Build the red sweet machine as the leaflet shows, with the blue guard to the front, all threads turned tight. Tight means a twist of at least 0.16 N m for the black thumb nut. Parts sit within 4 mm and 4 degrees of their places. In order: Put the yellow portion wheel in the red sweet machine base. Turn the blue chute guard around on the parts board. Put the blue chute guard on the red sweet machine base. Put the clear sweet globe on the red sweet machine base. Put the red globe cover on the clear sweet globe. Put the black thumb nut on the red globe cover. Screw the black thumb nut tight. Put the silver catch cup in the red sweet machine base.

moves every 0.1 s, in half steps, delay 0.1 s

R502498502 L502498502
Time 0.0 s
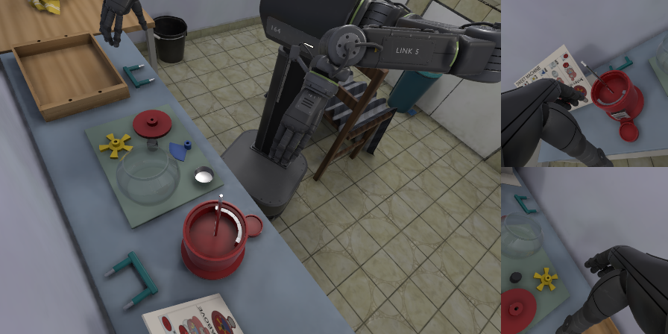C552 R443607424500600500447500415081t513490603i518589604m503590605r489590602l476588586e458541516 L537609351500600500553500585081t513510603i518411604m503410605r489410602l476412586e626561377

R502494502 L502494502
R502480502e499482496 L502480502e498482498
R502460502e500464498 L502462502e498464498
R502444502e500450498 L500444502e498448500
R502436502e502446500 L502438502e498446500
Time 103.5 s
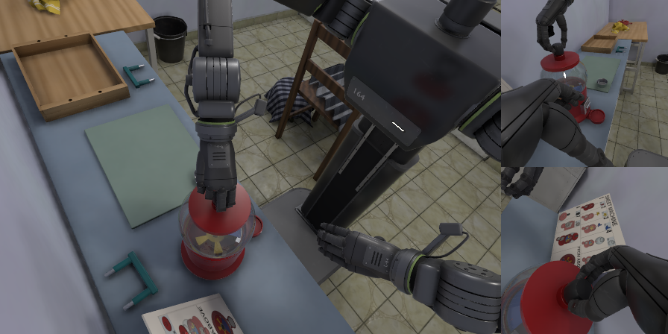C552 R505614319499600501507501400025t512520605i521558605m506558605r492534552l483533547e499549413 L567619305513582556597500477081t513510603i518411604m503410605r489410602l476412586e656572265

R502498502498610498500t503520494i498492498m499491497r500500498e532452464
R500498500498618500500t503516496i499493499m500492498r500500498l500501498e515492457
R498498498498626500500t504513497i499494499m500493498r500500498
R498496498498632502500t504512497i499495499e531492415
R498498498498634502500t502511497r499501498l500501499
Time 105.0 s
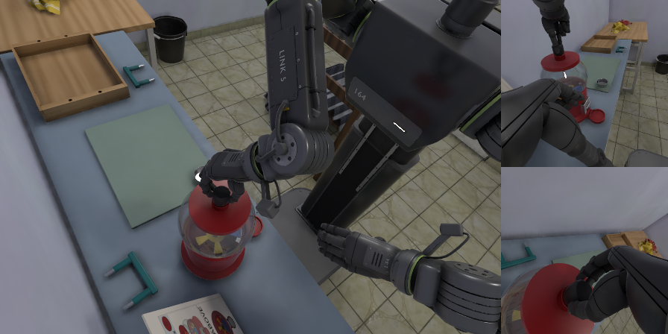C552 R505614319499600499409500541026t512518605i520556605m504558605r492536547l482535543e524534378 L567619305513582556597501477081t513510603i518411604m503410605r489410602l476412586e656572265

R500498502502500498500t501506499i500499499m500498499
R500498502502494498500t499500500i500499500m500499500
R500498502502462498500t500499500i500501500m500501500
R500498502500420500500t500499500i500502500m500502500
R503500504500388500500t501499500i500503500m500503500e449490576
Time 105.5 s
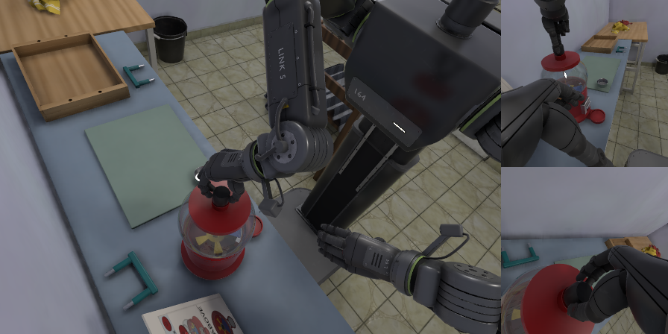C552 R505614319500600500405500530030t511516605i520557605m504558605r492536547l482535543e523534378 L567619304513582556597501477081t513510603i518411604m503410605r489410602l476412586e656572265

R505498505500372500500t500497499i500505500m500505500e418522600
R507498505500368500500r500500503l500499501
R505498503498368500500t500499499i500503500m501503500r500498505l501498503
R503498504498368500500t500501500r500499503l501498505
R505498503498366500500r500499504
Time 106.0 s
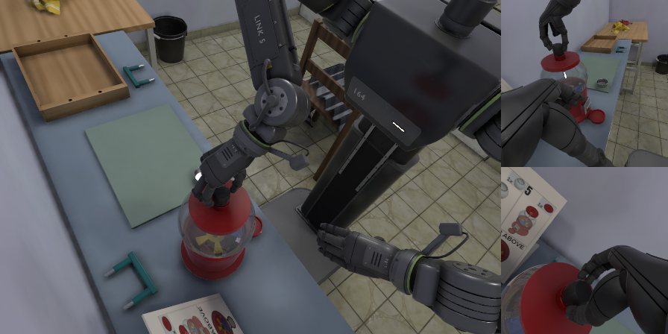C552 R505614319500600500419500442038t512513604i520563605m505564605r492535551l482534545e510536398 L567619305513582556597500477081t513510603i518411604m503410605r489410602l476412586e656572265

R503498504498370500500t501501500r500499504l500500503
R501498504498376500500e467546555
R498498502496382499500l500500501
R498496500496382499500r500500501l500500501
R498498502496380499500
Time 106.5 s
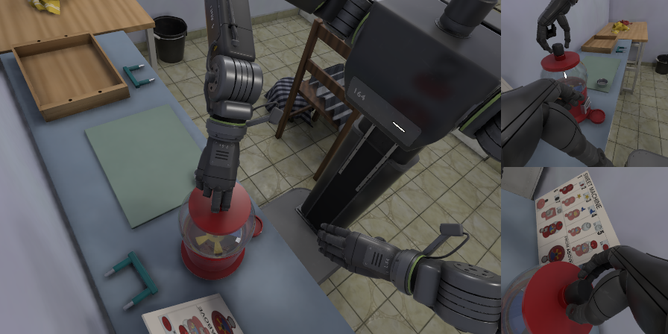C552 R506614319500600501497501400037t513514604i520563605m505564605r492534555l482533549e501545413 L567619305513582556597501477081t513510603i518411604m503410605r489410602l476412586e656572265

R499498504498374498500e479606471
R501498504497368496500
R503498504499366496500
R505498503497382494500e516542410
R505498503497422496500
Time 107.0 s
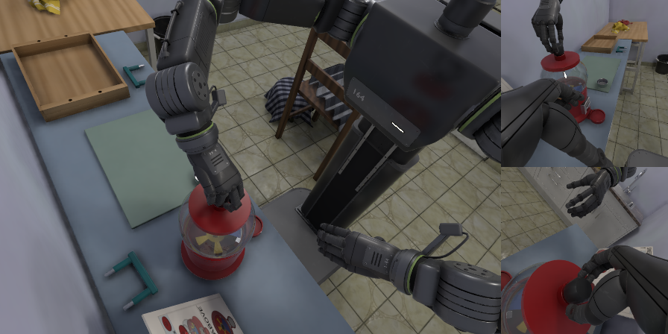C552 R505614320498600500578501437037t513514604i520563605m505564605r492534555l482533550e497565407 L567619305513582556597500477081t513510603i518411604m503410605r489410602l476412586e656573265

R505498503499460496500
hold
hold
R501498504500500500500
Rt500501500m500498500
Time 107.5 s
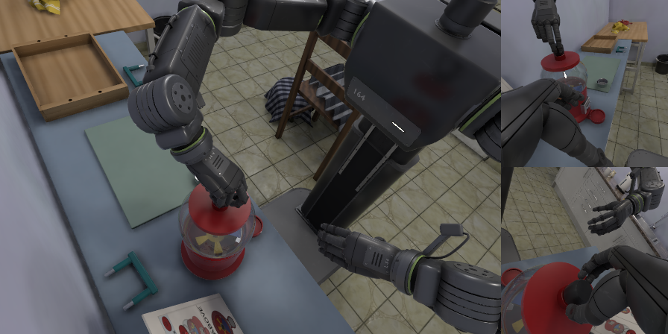C552 R506613320500600500591499459037t513514604i520563605m505564605r492534555l482533550e499567399 L567619305513582556597501477081t513510603i518411604m503410605r489410602l476412586e656572265

R500498502500502500500t500505500i500496500m500495500
R500498502500504500500
R501498504500506500500m500495500
R501500504500510500500t500503500i500496500
R501500504500540500500t500508499m500496499r500500499e492488534
R500500502500580500500t502520494i499492498m500490496r500500498l500500498
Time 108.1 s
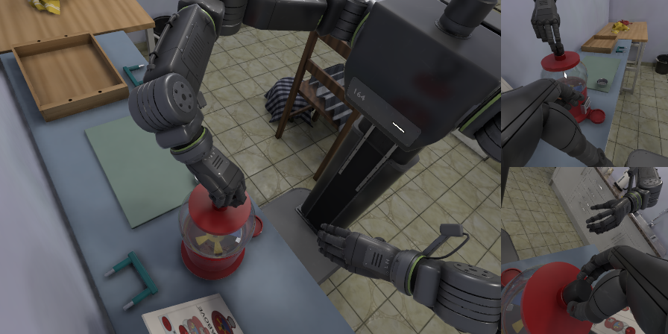C552 R506613319500600500590500456029t513518604i520559605m505560606r492534555l482533550e499567400 L567619305513582556597501477081t513510603i518411604m503410605r489410602l476412586e656572265

R500500502500612500500t504531488i498487496m499485493e488454579
R502498502498626500500r500500497l501500498
R502498502498626498500t503530489i498484496m499484494l501501498e513404548
R502498500496620499500i498484495r500500498
R502498500496614499500t503529489i498485496m500485495r500500498l500500498
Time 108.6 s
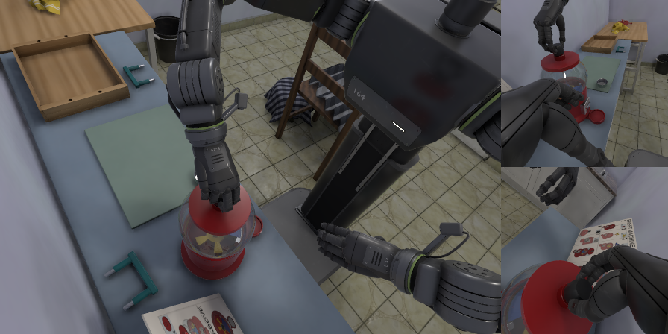C552 R505614319499600501536501407025t513521604i520558605m504558604r492534552l482534547e498556412 L567619305513582556597500477081t513510603i518411604m503410605r489410602l476412586e656572265

R502498502498610498500t502525492i498489497m500488496r500500498l500500498e560382463
R502498502500608498500t502520494i498492498m500492497r500500498e540436462
R500500500500614498500t502514497i498494499m501493498r500500498l500500498e517484460
R498498500498624500500t503510498i499496499m501494498r500501498
R498498500498630502500t504509498i499497499m501495498l500501498
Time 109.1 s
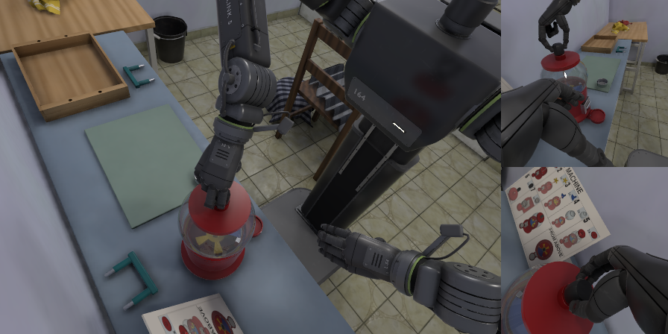C552 R506614319501600501457502410025t511520604i520557605m505558605r492534549l482534544e506536408 L567619304513582556597500477081t513510603i518411604m503410605r489410602l476412586e656572265

R498498500498632502500m500495499e540494405
R500498500500632502500t502514497i499495499m499494498r499501499e551492399
R498498500500634502500t503522494i499491498m499491497e560496394
R500500502502634502500t504529490i498489497m500488495e574494391
R500498502502626502500m500489496e575500399
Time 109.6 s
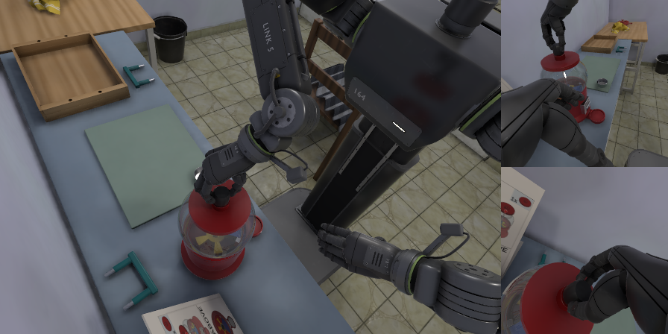C552 R505614319501600499401501483026t512518604i520556605m505557605r491535547l482535543e514535390 L567619305513582556597500477081t513510603i518411604m503410605r489410602l476412586e656572265

R500498502502590502500t505527491i498491497r500501500
Rt505525492i499492498m500490497
R500498502500518500500t506523493i499493498m500491497
Rt506520494i499494498m500492497r500500499
Rt506516496i499496499m500494498
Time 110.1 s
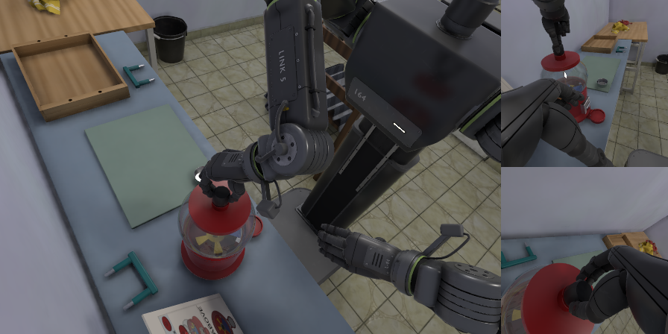C552 R505614319500600499408500540025t511519604i520556605m505557605r491536547l482535543e524535378 L567619305513582556597501477081t513510603i518411604m503410605r489410602l476412586e656572265

Rt505514497i499497499m500495498
Rt502507499i500498500m500497499
R500500502502498498500t499500500i500499500m500499500r500500501
R500500502502472498500t500499500i500501500m500501500
R500500502502432500500t500499500i500502500m500502500
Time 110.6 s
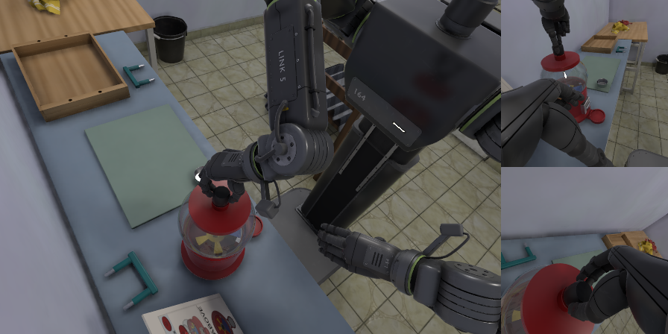C552 R505614319500600499408500540028t511517605i519557605m505558605r491536547l482535542e524535378 L567619305513582556597501477081t513510603i518411604m503410605r489410602l476412586e656572265

R503500504502396500500t501499500i500503500m500502500
R505498505500376500500t500499500i500503500m500503500e428510594
R507498505500370500500t500498499i500504500m500505500r500499502l500498502e410534610
R505498505498368500500t500499500i500504500r500498503l500498505
R503498504498366500500t501500500m501502500r500499506l500499503
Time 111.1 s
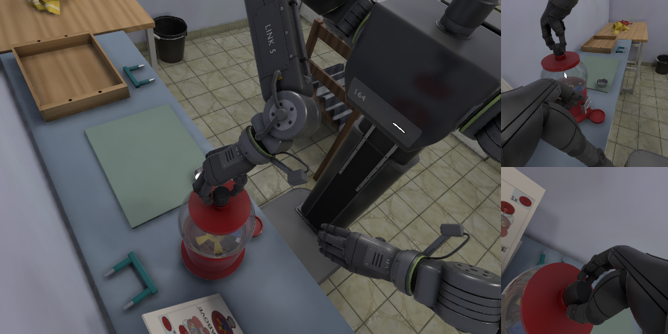C552 R505614319500600500407500464036t512514604i519561605m505563605r491535549l482534544e514534392 L567619305513582556597501477081t513510603i518411604m503410605r489410602l476412586e656572265

R505498503498366500500r500499504l500500502e452532594
R505498503498370500500r500500504l501500501
R503498504498376500500r500500502
R499498504498380498500r500500502l500500501e465562545
R496498503496382499500l500500501
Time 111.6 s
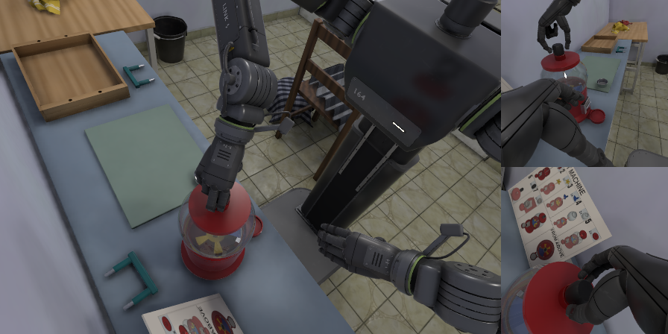C552 R506614319500600502475501403037t512514604i519563605m506564605r492534555l482533547e503541410 L567619305513582556597501477081t513510603i518411604m503410605r489410602l476412586e656572265

R496496503496380499500l500500501
R498498502498376498500l500500501
R501498504497370496500l500500501e487598452
R503498504497366496500l500500501
R505498503497372494500l500500501e516548410
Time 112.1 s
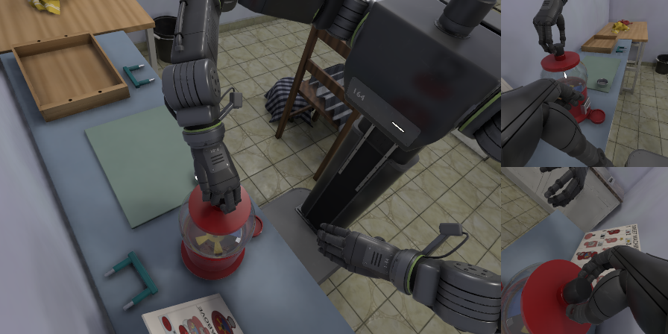C552 R505614319498600501560502420037t512514604i519564605m506564605r492534556l482533549e497561411 L567619305513582556597500477081t513510603i518411604m503410605r489410602l476412586e656572265

R505498503499408494500
R505498503499450496500
Rl501500501
R503498506
hold
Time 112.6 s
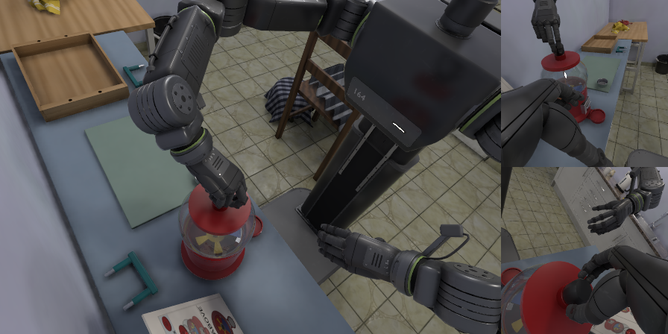C552 R506614319500600499591500459037t512514604i519564605m506564605r492534556l482533550e499567399 L567619304513582556597501477081t513510603i518411604m503410605r489410602l476412586e656572265

hold
R500498502500502500500t500505500i500496500m500495500
R500498502500504500500
R501498504500506500500t500505500i500496500m500495500
R501500504500514500500t500504500i500496500m500496500
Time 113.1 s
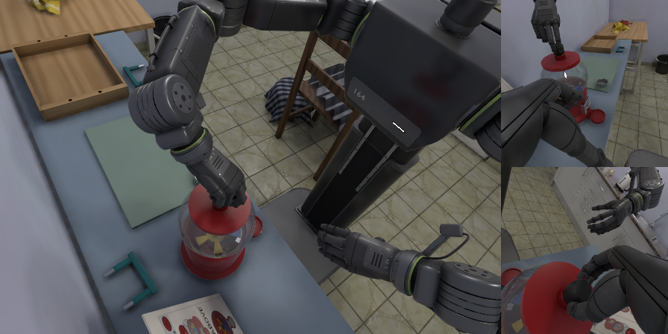C552 R506614319500600500591500458030t512518605i519560605m506560606r492534556l482533550e499567399 L567619304513582556597500477081t513510603i518411604m503410605r489410602l476412586e656572265

R501500504500548500500t501511498i500496499m500494498r500500499l500500499e491484538
R500500502500588500500t503523493i499490497m499489495r500500497l500500498
R501498504500616500500t504532488i498486496m499485494e490446579
R503498504498626498500t504529488m499486494l501500498
R502498502498624498500t504530488i498485496m500484494r500500498l501500498e516402544
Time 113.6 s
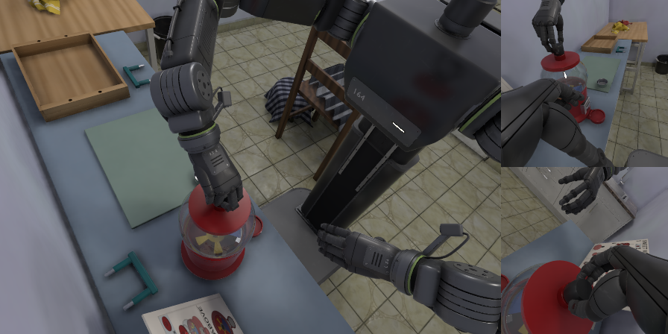C552 R505614319499600501558501419025t512521604i520559605m505558605r492534553l482533548e497563408 L567619305513582556597501477081t513510603i518411604m503410605r489410602l476412586e656572265

R502498500496620499500t503527490m500485494r500500498
R502498500498614498500t503526491i499486496m500486495r500500498l500500498
R502498502498608498500t502523492i499489497m499489496r500500498l500500498e558386461
R502498502500608498500t502519494i499492498m500491497r500500498e534444463
R500498500498616500500t502514497i498494499m500493498r500500498l500500498e517488458
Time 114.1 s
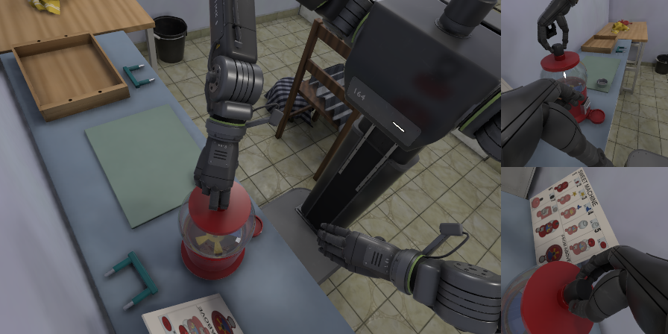C552 R506614319501600501477501403025t512520604i521558605m505558605r492534550l482533545e504539410 L567619305513582556597500477081t513510603i518411604m503410605r489410602l476412586e656572265

R500498500498626502500t503511497i498495499m500494498r500501498
R498498500499630504500t504511498l500501499
R498498500501632504500i499495499l500501499e543490403
R498498500500632502500t502517496i499493499m500492498r500501499e554490395
R498498500500632502500t503525492i499490497m500490496l500501499e562494393
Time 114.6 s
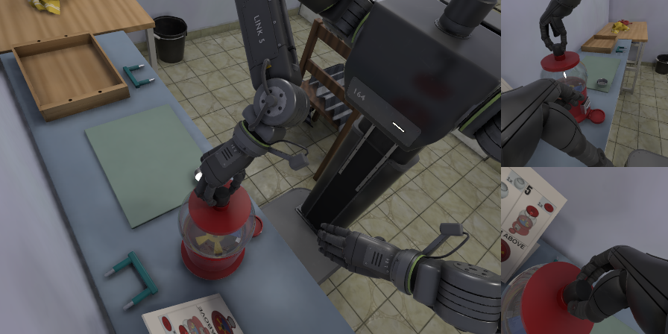C552 R505614319502600500409501459027t512518605i519558605m505557605r492534548l482534543e510536398 L567619305513582556597500477081t513510603i518411604m503410605r489410602l476412586e656572265

R498498502502632502500m500490497e574496393
R498498502502620502500t504523493i499492498m500491497r499501499e572502404
R500496502502582502500i499493498m500492497
Rt505522494
Rt505520494i499494498m500492497
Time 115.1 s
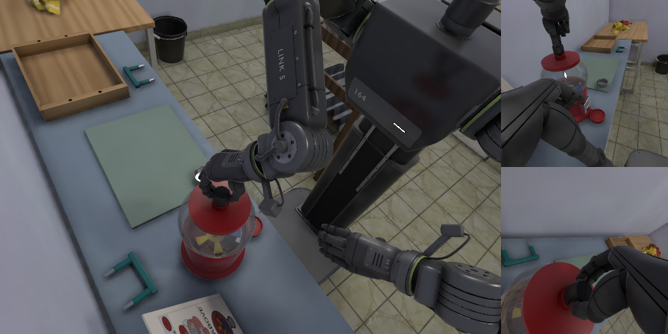C552 R505614319501600499408501538026t510519604i520557605m505557605r491536547l482535543e523535379 L567619304513582556597501477081t513510603i518411604m503410605r489410602l476412586e656572265

Rt506517496i499494499m500493498
Rt505516496i499495499
Rt504515497i499496499m500494498
R498498500500498500500t501507499i500498499m500497499
R498498502500496500500t499500500i500500499m500500499
R500500502500466500500t500499500i500501500m500501500
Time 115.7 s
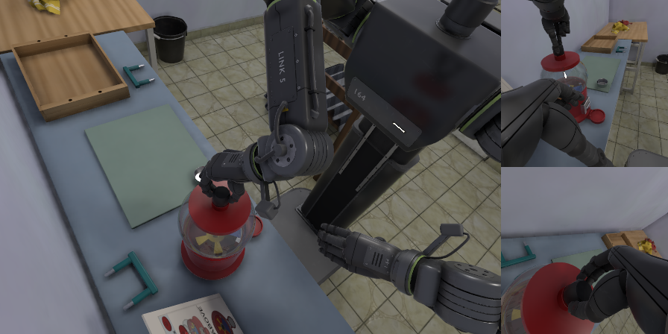C552 R505614319500600499409500541027t511518605i519558605m505557605r491536547l482535543e524535377 L567619305513582556597501477081t513510603i518411604m503410605r489410602l476412586e656572265

R500500502500424500500t500499500i500502500m500502500
R502500502500390500500t501499499i500503500m500502500e450488574
R505498503500374500500t500497499i500504500m500504500e420518600
R505498505500368500500t500497500m500504500r500500503l500499503e412536609
R503498506498366500500t501499500i500503501r500499503
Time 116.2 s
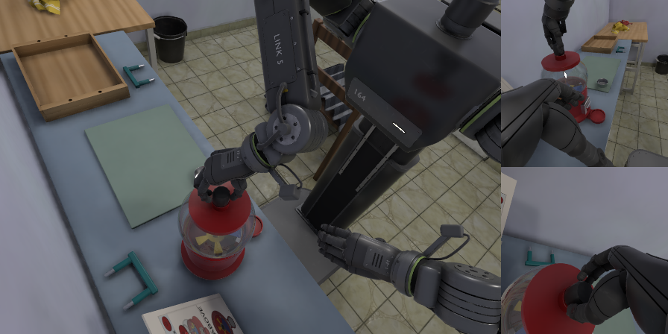C552 R505614319500600500401500489033t512515604i520561605m505561605r491536547l482535543e517533388 L567619304513582556597501477081t513510603i518411604m503410605r489410602l476412586e656572265

R503498504498366500500r500498506l501498505
R505498503498366500500t501502500r500500503l500499502e454532592
R503498504498372500500r500500503
R501496506496380501500l500500501
R499496504496384501500r500500502e467562543
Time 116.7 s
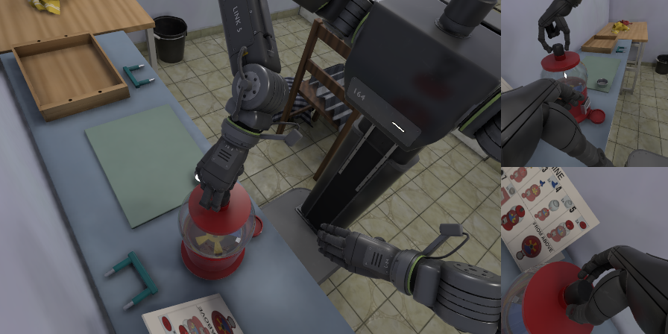C552 R506614319501600501453502412037t512514604i520564605m505563605r491535552l481533547e504540408 L567619305513582556597501477081t513510603i518411604m503410605r489410602l476412586e656572265

R496496503496384499500
R496498503496380499500l501500501
R498498502498374498500r500500501l501500501
R501500504498370498500l501500501e490590447
R503498504497368496500r500499501l500500501
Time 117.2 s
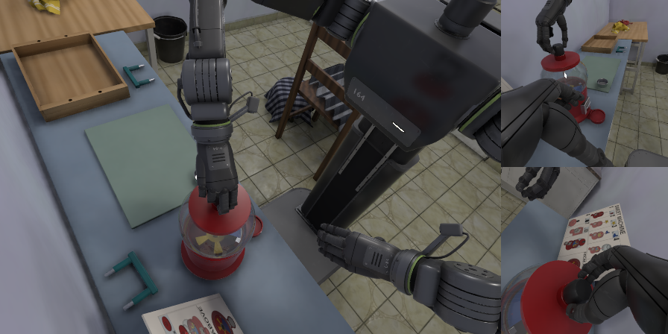C552 R505614319499600501537502407036t513515604i520564606m505563605r491535554l482533549e497558413 L567619305513582556597500477081t513510603i518411604m503410605r489410602l476412586e656572265

R505498503497376496500l500500501e516544408
R505498503497412496500
R505498503499454496500
hold
hold
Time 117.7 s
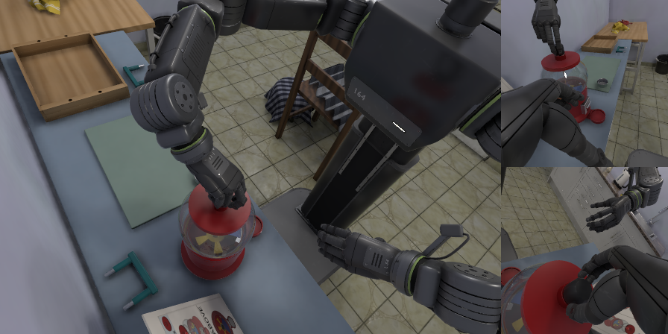C552 R505614319500600499590500457036t513515604i520564606m505563605r491534555l482533550e499567400 L567619304513582556597501477081t513510603i518411604m503410605r489410602l476412586e656572265

hold
Ri500499500m500499500
R500498502500502500500t500505500i500495500m500495500
R500498502500504500500i500495500
R501498504500506500500i500494500m501495500
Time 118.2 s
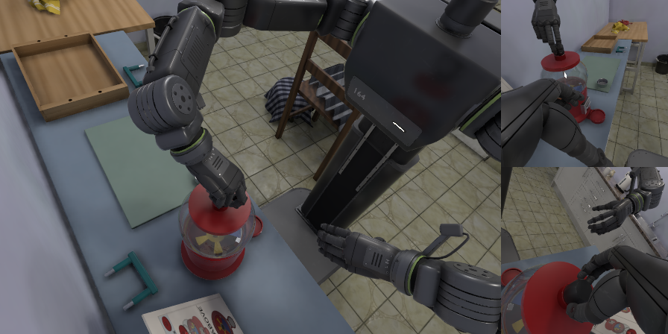C552 R506614319501600500591499458031t513517604i520561606m505561605r491534555l482533550e499568399 L567619304513582556597500477081t513510603i518411604m503410605r489410602l476412586e656572265

R501500504500514500500t500501500i500499500m500499500
R501500504500548500500t501512497i499494498m500494498r500500499l500500499e491482538
R500500502500586502500t503524492i499488496m499489495r500500497l501500498
R501498504500616500500t504532488i498484495m500485494
R503498504498626498500l501501498e500426569
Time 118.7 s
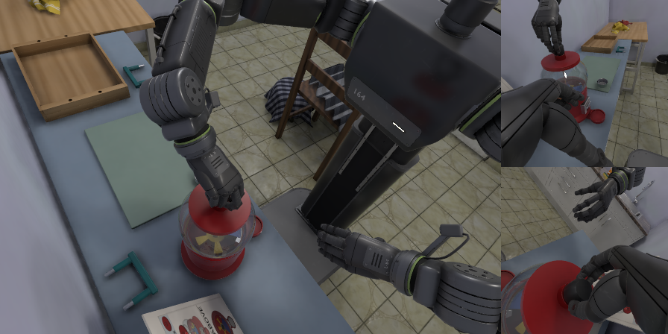C552 R505614319499600501572501431025t512520604i520558605m505558605r491534554l482533548e498565405 L567619304513582556597501477081t513510603i518411604m503410605r489410602l476412586e656572265

R502496502496626499500i498483495m500485494r500500498l501500498
R504498501496620499500t504528489i498484495r500500498l500500498
R502498502498612498500t504526491i498486497m499488496r500500498l500500498
R502498502498606498500t504523493i498489497m499490497r500500498l500500498e549402467
R502498502498604498500t504518495i499491498m499492498r500500498e527456469
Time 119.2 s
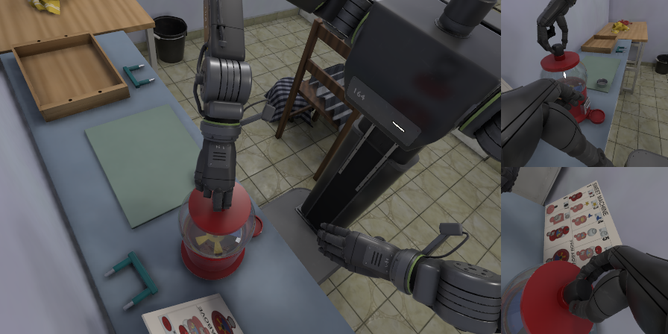C552 R505614319500600501492501400025t511520604i520558605m506558605r492534551l482533545e502544412 L567619305513582556597500477081t513510603i518411604m503410605r489410602l476412586e656572265

R500498500498612500500t505514497i499493498m499493498r500501498l500501498e515490461
R500498500498622502500t505511498i499494499m500495499r500501498
R500498500498630502500t505509498i499495499
R500498500500632502500t503510498m500496499r500501499l500501499e543488403
R500498500500634502500t503515496i499492498m500494498r500501499e554488395
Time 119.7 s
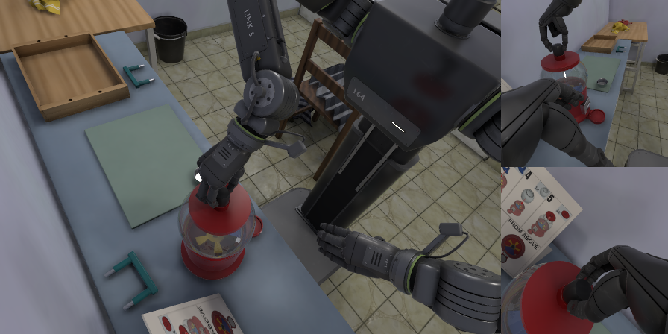C552 R505614319502600500419501441027t513519604i520558605m505557605r492534548l482534543e507537403 L567619305513582556597500477081t513510603i518411604m503410605r489410602l476412586e656572265

R500498500502634502500t503519495i499491498m500493497e567488388
R500498500503632504500t503522494i499491498m500492497r500501499e577490388
R500498500503622504500t504523493i499491497e575498399
R500498500500584502500
R500498500500546502500t506521494
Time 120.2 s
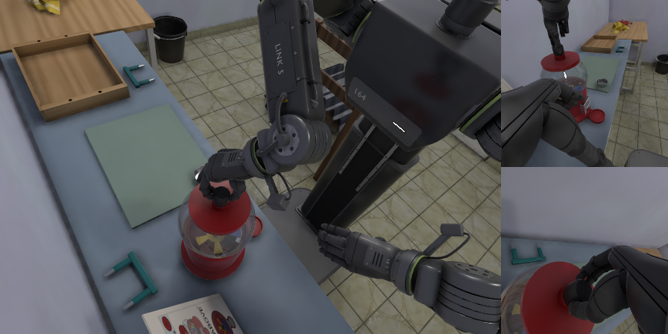C552 R505614319501600500404501530026t511519604i520557605m505557605r492536547l482535543e520535381 L567619304513582556597501477081t513510603i518411604m503410605r489410602l476412586e656572265

hold
hold
hold
Rt506520494i499492498
R498498500500496500500t503510498i499496499m500496499
R498498500500488500500t500499500i499500500m500499500
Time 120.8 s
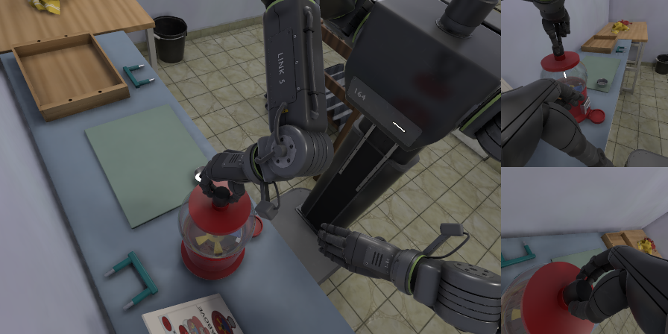C552 R505614319500600500409500542026t511519604i520557605m505557605r492536547l482535543e523535377 L567619305513582556597501477081t513510603i518411604m503410605r489410602l476412586e656572265

R498498500500452500500t500499500i500501500m500501500
R500498500500412500500t500499500i501502500m500502500
R502500502500384500500t501499500i501503500m500503500e446492581
R505498505500372500500t500498500i500504500m500503500e419524602
R503498506498368500500t500497500m500503500
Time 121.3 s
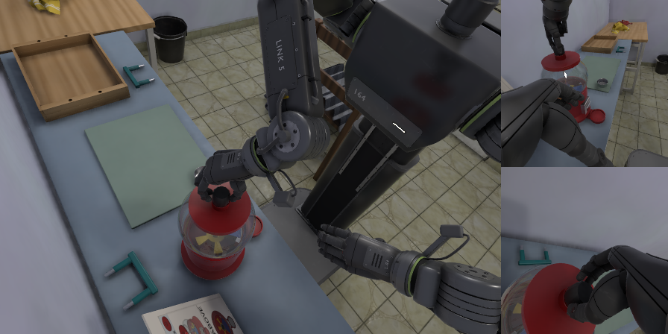C552 R505614318500600500400500502031t512516604i520559605m505559605r492536547l482535543e519533385 L567620304513582556597501477081t513510603i518411604m503410605r489410602l476412586e656572265

R503498504498366500500m500503500
R503498504498366500500t500499500i500501500r500498502l500499501
R505498503498368500500t501501500i500501500r500498505l500498504e457532587
R503498504498374500500r500499504l500499503
R499496504496382501500i500501500r500500503l501499505e471542552
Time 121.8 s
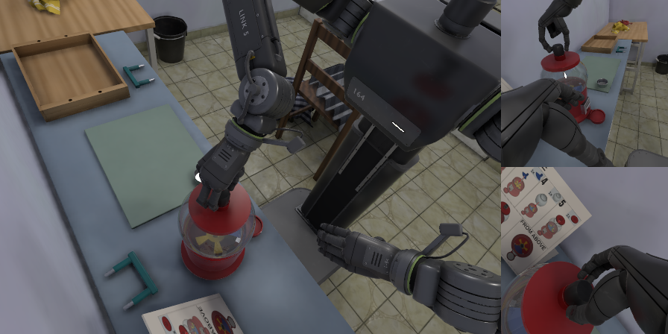C552 R506614319501600501442501418037t512513604i520563605m505563605r492534549l482534544e505540406 L567619305513582556597501477081t513510603i518411604m503410605r489410602l476412586e656572265

R499496504496384501500r500500502
R498496502496384499500l501500503
R498498502498380498500r500500502
R499500504497374496500l500500501e479606471
R501500504497368496500r500500502
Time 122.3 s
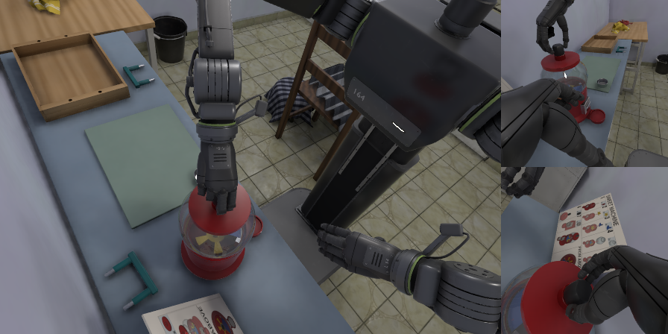C552 R506614319499600501524502403037t512514604i520564605m505563605r492534553l482533549e498555414 L567619305513582556597501477081t513510603i518411604m503410605r489410602l476412586e656572265

R503498504497366496500
R505498503497384496500e518536409
R505498503497426496500r500500501
hold
hold
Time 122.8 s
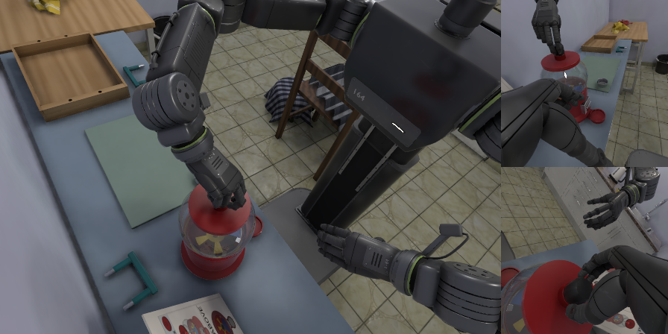C552 R505614319500600499589500454037t512514604i520564605m505563605r492534555l482533550e499567400 L567620304513582556597500477081t513510603i518411604m503410605r489410602l476412586e656572265

hold
hold
R500498502502502500500t500502500i500498500m500498500
R500498502502504500500t500505500i500496500m500495500
R501498504500506500500t500505500i500496500m500495500
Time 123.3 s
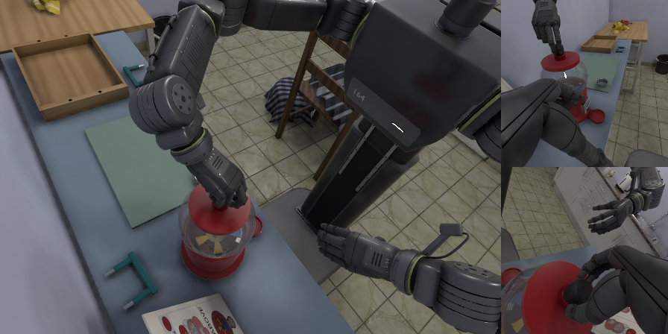C552 R506614319500600499591499458036t513515604i520563605m505563605r492534556l482533550e499567399 L567619305513582556597500477081t513510603i518411604m503410605r489410602l476412586e656572265

R501500504500506500500t500505500i500496500m500495500
R501500504500506500500t500499500i500496500m500499500
R503500504500512500500t501505499i500499500m500497499
R500498502500540500500t502518496i499493499m500491497r500500498l500500499
R500498502500570500500t503530490i498488497m500486495l500500498e488480557
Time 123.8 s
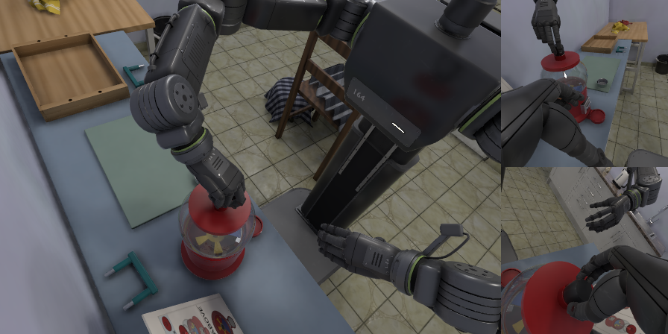C552 R506614319500600500589500454029t512517605i520559605m505559606r492534556l482533550e499567400 L567619305513582556597501477081t513510603i518411604m503410605r489410602l476412586e657572265

R501498504498592500500i498488496m500486494r500500497l501500498
R503498504498598500500t502524492i499490497m499488495l501500498e495450562
R502498502498588498500t503526491i499489497m499487495r500500498l501500498
R502498500498574498500t504528489i499488496m499485494r500500498l500500498
R500498500498564498500t504520494i498492498m500489496r500500498l500500498e513442514
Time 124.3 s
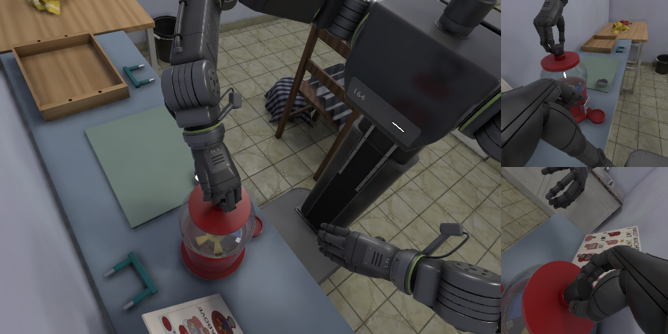C552 R506614320500600500548500412025t511520604i520557605m505559605r492534552l483533547e497559412 L567619305513582556597501477081t513510603i518411604m503410605r489410602l476412586e656572265

R500498500498560498500t506519494i498494498r500500498l500500498
R498498500500558500500t507520494m499489496r500500498
R498498502500558500500t508522493i499493498r500500498l500501498
R500498502500558500500t509522493i498492498m499489496e522448486
R500498502500558500500t510522493r499501499e514470487
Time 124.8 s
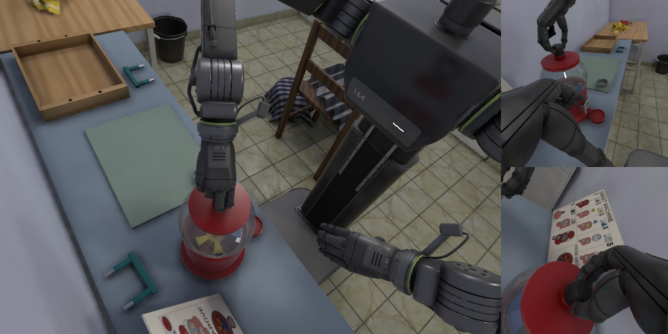C552 R505614319500600500505500400025t508520604i521558605m505558605r492534549l482533544e501546413 L567619305513582556597500477081t513510603i518411604m503410605r489410602l476412586e656572265

R502498502500560500500t511522493i498490497l500501499e504494489
R502496502500560500500t513522493r500501499
R504496499500560500500
R504496499500556500500t515520494m499492497r500501499
R504496499500542500500
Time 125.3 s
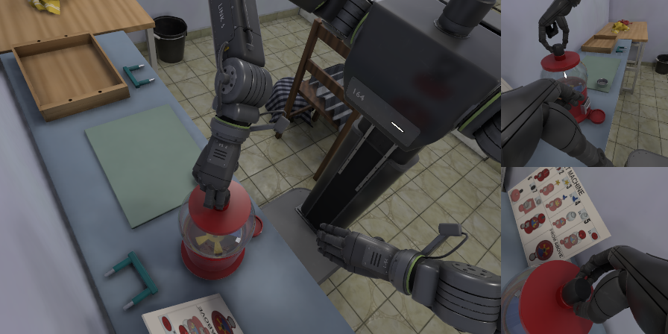C552 R505614319501600500464500407022t506522603i521558605m505556604r492535548l482535543e503542411 L567619305513582556597500477081t513510603i518411604m503410605r489410602l476412586e656572265

Rt517519495i497491498m500494498
Rt516516495m500496499r500501500
Rt514514496m500499500
Rt513512497i498491498
Rt512510497i498492498m501500500
